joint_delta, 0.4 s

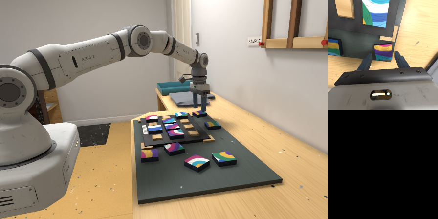R joints -32 71 40 0 69 23, 698 395 855, 0 0 -100, -15 99 0, 66. Torso joints 509. Base. Camera 311 -566 1156, 21 94 -28, 97 -23 -6

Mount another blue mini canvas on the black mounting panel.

R500520497500482500500 B500500500
